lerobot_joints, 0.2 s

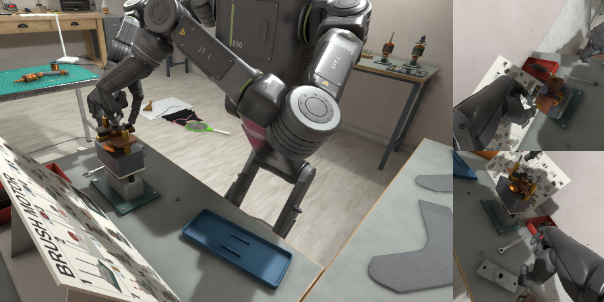R joints 46 80 -73 127 45 -33 33, 376 -257 916, 11 7 -99, 85 51 13, 32, tips 16 15 109, 16 80 112, 6 43 74, -10 40 66, -22 39 60. L joints 65 19 -61 110 45 -91 44, 446 -23 1044, 0 1 -100, -86 50 1, 7, tips 15 -32 124, 16 -64 125, 6 -44 65, -10 -42 58, -21 -41 52. Torso joints 358. Base. Camera 694 490 1303, -64 -56 -52, -69 72 6
{"right_j1.pos": 45.9, "right_j2.pos": 79.7, "right_j3.pos": -72.8, "right_j4.pos": 126.7, "right_j5.pos": 44.5, "right_j6.pos": -32.6, "right_j7.pos": 32.8, "right_grip.pos": 33, "right_thumb_x.pos": 16.3, "right_thumb_y.pos": 14.7, "right_thumb_z.pos": 108.9, "right_index_x.pos": 15.8, "right_index_y.pos": 80.3, "right_index_z.pos": 112.3, "right_middle_x.pos": 6.0, "right_middle_y.pos": 43.3, "right_middle_z.pos": 74.2, "right_ring_x.pos": -10.1, "right_ring_y.pos": 40.1, "right_ring_z.pos": 65.8, "right_little_x.pos": -21.8, "right_little_y.pos": 38.9, "right_little_z.pos": 59.8, "left_j1.pos": 65.3, "left_j2.pos": 18.5, "left_j3.pos": -61.3, "left_j4.pos": 109.9, "left_j5.pos": 44.7, "left_j6.pos": -91.0, "left_j7.pos": 44.2, "left_grip.pos": 8, "left_thumb_x.pos": 14.8, "left_thumb_y.pos": -32.0, "left_thumb_z.pos": 124.1, "left_index_x.pos": 15.7, "left_index_y.pos": -64.4, "left_index_z.pos": 125.1, "left_middle_x.pos": 6.4, "left_middle_y.pos": -44.3, "left_middle_z.pos": 64.7, "left_ring_x.pos": -10.2, "left_ring_y.pos": -41.9, "left_ring_z.pos": 57.5, "left_little_x.pos": -21.4, "left_little_y.pos": -41.3, "left_little_z.pos": 52.2, "t1.pos": 358.4, "forward.pos": 0.0, "left.pos": 0.0, "turn_left.pos": 0.0}

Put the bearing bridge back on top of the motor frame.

{"right_j1.pos": 44.5, "right_j2.pos": 78.3, "right_j3.pos": -78.5, "right_j4.pos": 126.1, "right_j5.pos": 36.4, "right_j6.pos": -34.3, "right_j7.pos": 38.8, "right_grip.pos": 31, "right_thumb_x.pos": 16.0, "right_thumb_y.pos": 16.4, "right_thumb_z.pos": 107.3, "right_index_x.pos": 15.6, "right_index_y.pos": 78.7, "right_index_z.pos": 108.7, "right_middle_x.pos": 6.0, "right_middle_y.pos": 43.2, "right_middle_z.pos": 74.2, "right_ring_x.pos": -10.1, "right_ring_y.pos": 40.1, "right_ring_z.pos": 65.5, "right_little_x.pos": -21.5, "right_little_y.pos": 38.9, "right_little_z.pos": 59.8, "left_j1.pos": 65.0, "left_j2.pos": 23.8, "left_j3.pos": -58.4, "left_j4.pos": 114.9, "left_j5.pos": 46.2, "left_j6.pos": -89.9, "left_j7.pos": 42.5, "left_grip.pos": 15, "left_thumb_x.pos": 14.9, "left_thumb_y.pos": -26.3, "left_thumb_z.pos": 124.1, "left_index_x.pos": 15.2, "left_index_y.pos": -66.7, "left_index_z.pos": 125.1, "left_middle_x.pos": 6.4, "left_middle_y.pos": -42.7, "left_middle_z.pos": 70.4, "left_ring_x.pos": -10.2, "left_ring_y.pos": -40.9, "left_ring_z.pos": 61.4, "left_little_x.pos": -20.9, "left_little_y.pos": -39.6, "left_little_z.pos": 56.4, "t1.pos": 358.7, "forward.pos": 0.1, "left.pos": 0.1, "turn_left.pos": 0.0}
